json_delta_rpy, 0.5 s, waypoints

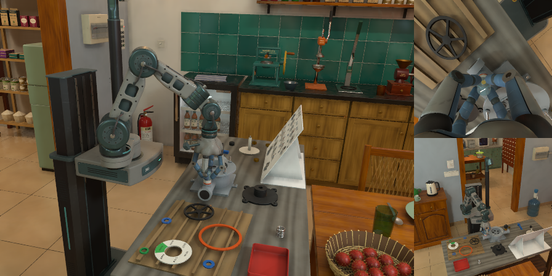R 426 6 104, -1 0 -100, -10 100 0, 21, tips 0 -18 156, 20 0 156, 0 22 157, -20 0 156. Base. Camera 815 -1187 705, -30 89 -34, 94 33 3

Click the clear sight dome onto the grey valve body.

{"arm": {"position": {"x": 0.9, "y": 0.3, "z": 1.0}, "rotation": {"roll": -0.3, "pitch": -0.1, "yaw": -0.2}, "grip": 0.15, "thumb": {"thumb_x": 0.0, "thumb_y": -3.5, "thumb_z": 0.3}, "index": {"index_x": 3.5, "index_y": 0.0, "index_z": 0.3}, "middle": {"middle_x": 0.0, "middle_y": 3.3, "middle_z": 0.3}, "ring": {"ring_x": -3.4, "ring_y": 0.0, "ring_z": 0.3}}, "base": {"forward": 0.1, "left": 0.0, "turn_left": 0.0}}
